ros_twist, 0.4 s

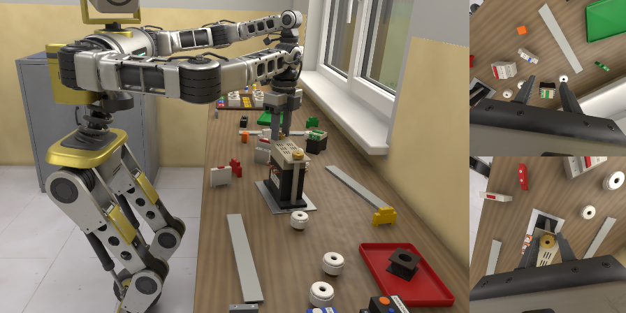R 520 -64 159, 0 0 -100, 61 79 0, 36. L 536 299 231, 0 0 -100, 63 77 0, 48. Base. Camera 490 -1053 502, -9 92 -39, 99 11 3

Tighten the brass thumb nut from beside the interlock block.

right_twist: {linear: {x: 0.000, y: 0.000, z: 0.001}, angular: {x: 0.00, y: 0.00, z: 2.04}}
right_gripper: {position: 0.036}
left_twist: {linear: {x: 0.000, y: 0.000, z: 0.000}, angular: {x: 0.00, y: 0.00, z: 0.00}}
left_gripper: {position: 0.048}
cmd_vel: {linear: {x: 0.000, y: 0.000}, angular: {z: 0.000}}
